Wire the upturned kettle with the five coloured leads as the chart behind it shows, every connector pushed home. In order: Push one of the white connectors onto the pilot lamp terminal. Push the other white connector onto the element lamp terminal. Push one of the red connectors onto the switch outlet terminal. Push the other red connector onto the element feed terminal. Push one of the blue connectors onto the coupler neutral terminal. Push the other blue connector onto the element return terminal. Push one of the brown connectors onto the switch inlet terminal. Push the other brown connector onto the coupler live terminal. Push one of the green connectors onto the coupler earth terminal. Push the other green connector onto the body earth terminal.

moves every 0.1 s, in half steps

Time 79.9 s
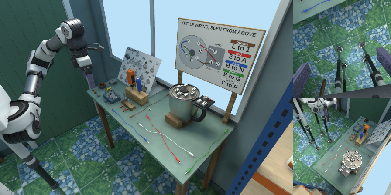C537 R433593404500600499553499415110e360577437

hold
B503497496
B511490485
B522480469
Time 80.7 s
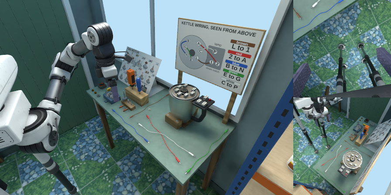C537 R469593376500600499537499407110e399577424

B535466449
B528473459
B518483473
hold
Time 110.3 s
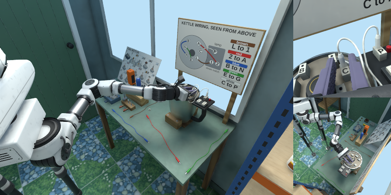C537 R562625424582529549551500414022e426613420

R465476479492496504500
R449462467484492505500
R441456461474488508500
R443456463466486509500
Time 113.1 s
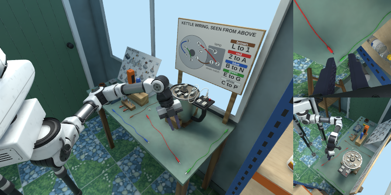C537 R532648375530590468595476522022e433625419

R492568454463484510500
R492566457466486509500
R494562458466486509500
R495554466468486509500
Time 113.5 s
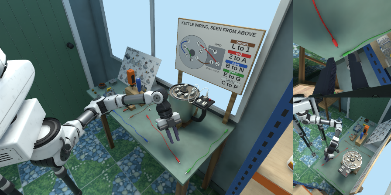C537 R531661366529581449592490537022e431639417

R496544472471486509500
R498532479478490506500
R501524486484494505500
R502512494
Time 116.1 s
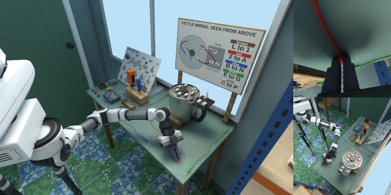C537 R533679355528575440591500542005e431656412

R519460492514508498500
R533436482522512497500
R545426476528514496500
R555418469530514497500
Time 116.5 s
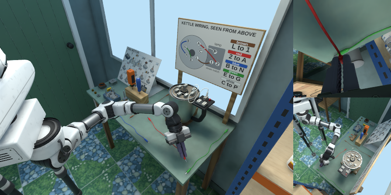C537 R541667351525583450594492533005e442644413

R558414466530514497500
R556414465528516496500
R553416465529516494500
R548420469529514494500
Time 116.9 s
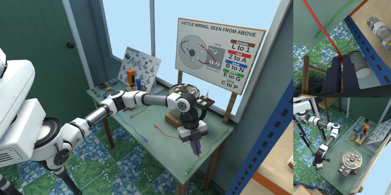C537 R551651345523590464596485522005e461624407

R543424472528514496500
R535428479530516497500
R530432483531516495500
R526434489534518495500
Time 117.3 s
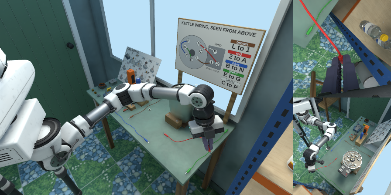C537 R559635340522596483597478505005e472607397

R520438497535518496500
R511444508535518496500
R503452520536518495500
R498462533536518495500
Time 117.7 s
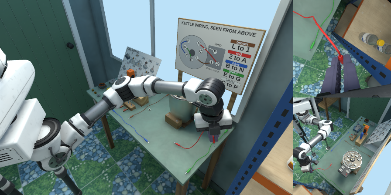C537 R561624342525597505596476486007e476594389

R494468545535518496500
R494476562535518496500
R493482577535518496500
R497490588534518498500e469488525
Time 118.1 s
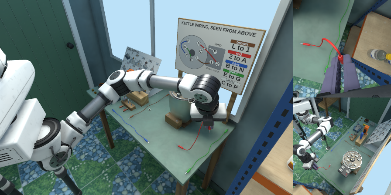C537 R560619356529592525593479468007e471587390

R502494591531516498500
R510498587527514497500
R515498584524512495500
R520498577525514496500
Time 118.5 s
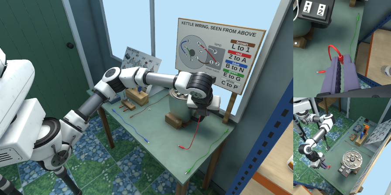C537 R562618373534586538588484456007e466586395

R523500577531516495500
R524500575534516495500e484506515
R523502577532516497500e487526520
R522502574530516497500e487526520
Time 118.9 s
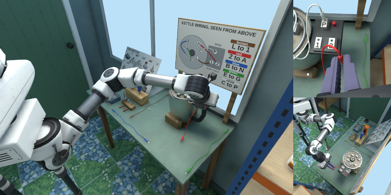C537 R566619387541576550583492444007e463587398

R520502570528514496500e484514518
R517500558520510497500
R514500545511506498500
R509500529506504499500
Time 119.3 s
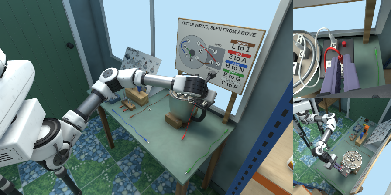C537 R570619400547567558578500438007e460589401

hold
hold
hold
hold
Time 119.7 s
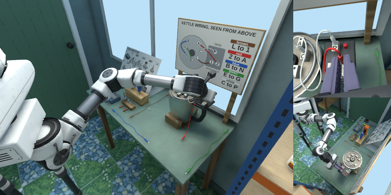C537 R570619401547567558578500437007e460590401

hold
hold
hold
hold
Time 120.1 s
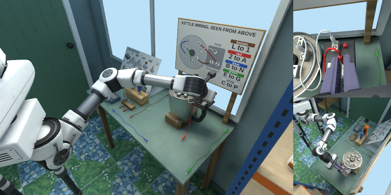C537 R570619401547567558578500437007e460589401

hold
hold
hold
hold
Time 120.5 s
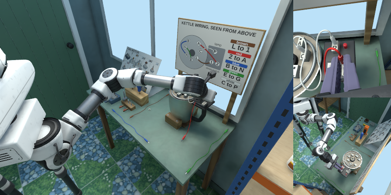C537 R570619400547567558578500437007e460589401

hold
hold
R501504498501500498500
R501508498
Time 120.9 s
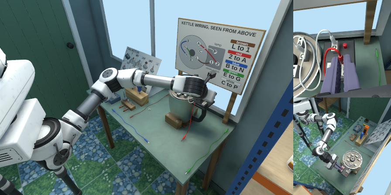C537 R570619400547566558578500437007e460590401

R500510500
R500508500
R500508500
R500510500
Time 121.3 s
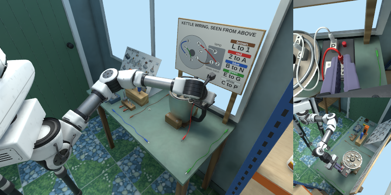C537 R570621400547566558578500437007e460590402

R500510500
R500510500
R500512500
R500516500
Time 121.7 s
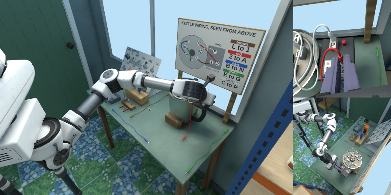C537 R570623400548566558578500437007e460591402

R500516500
R500518500
R502520501
R502524501
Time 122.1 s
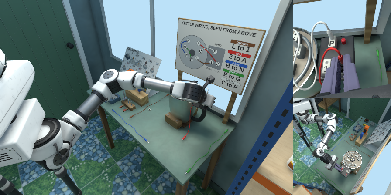C537 R570625400548565559578500437007e460592402

R502522501
R502526501
R502530501498500503500
R502536501
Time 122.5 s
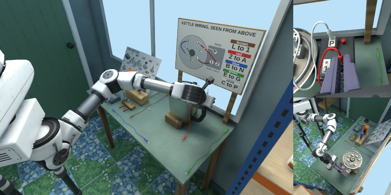C537 R570625400549563560578500437007e460592402

R502540501
R502546501
R502550501
R504506501499500502500
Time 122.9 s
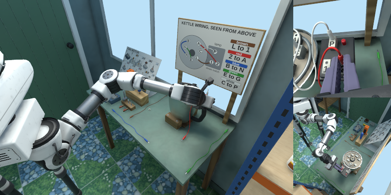C537 R570625400550562561578499437007e460592403

hold
hold
hold
hold
hold
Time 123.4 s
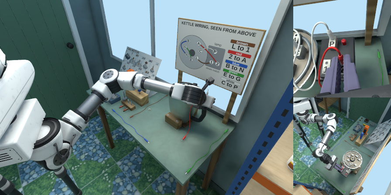C537 R570625400549562561578500437007e459591402

R502502501500500500500
hold
hold
hold
R500500500
hold
hold
hold
R500500500500500500512
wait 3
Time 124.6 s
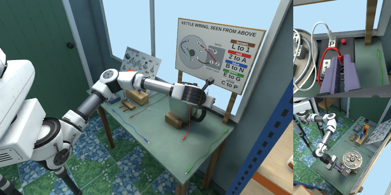C537 R570625400549562561578500437015e459591402

hold
hold
R500500500500500500503
R494490491
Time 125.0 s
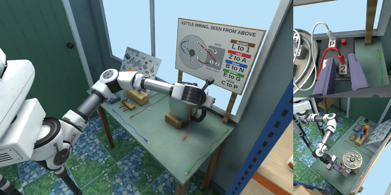C537 R570625400549562561578500437022e459591402

R484476478
R470458460e490484500
R458446449e492496504
R450460443495500506500e493498502
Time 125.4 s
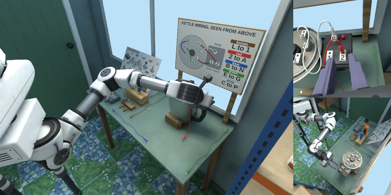C537 R564616392549562561578500437022e458589402

R447488443488500516500e498496499
R456524455482502524500
R467556471477502531500e507510500
R478584489475500534500e510522503
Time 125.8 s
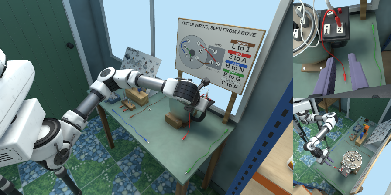C537 R555622384538577551577505436022e458590403

R484598501475500534500
R489608512476500532500
R492614517477502531500
R494612518477502531500
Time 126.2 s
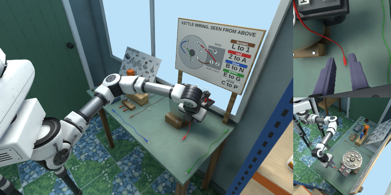C537 R553644386519591537574512434022e461598404

R495604516479500529500
R496590515481500526500
R496580515482500521500
R494564511485500516500
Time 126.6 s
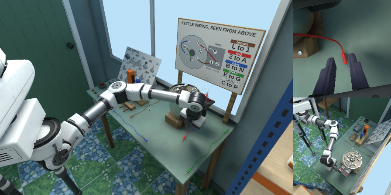C537 R552662389502597524572515432022e465608403

R495548506489500514500
R496528502493502510500
R497512500
R499502502500500500500e499510502
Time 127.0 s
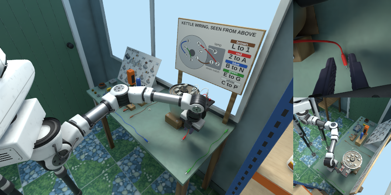C537 R551668390497598520571516431022e466612403

R500498500
hold
hold
hold
R493508500490500500500
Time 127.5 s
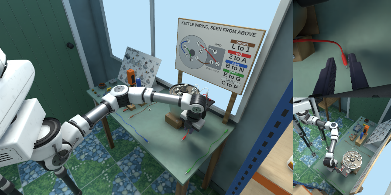C537 R551667390497598520571517431022e466613403

R485518496480500500500
R482528497473502500500
R486532495470502500500
R488538496477500501500
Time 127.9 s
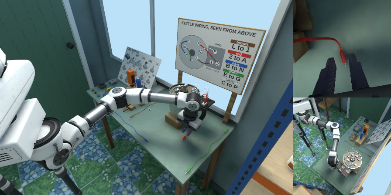C537 R548672389497600504570505429022e462619406

R491540496484500501500
R494536498
R497530500
R500518500
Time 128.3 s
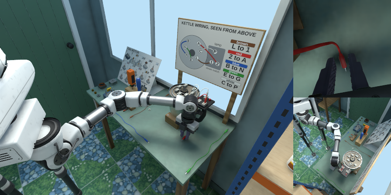C537 R547680388496600497570500429022e460624407

hold
R500500500
R500500500500500500478
hold
hold
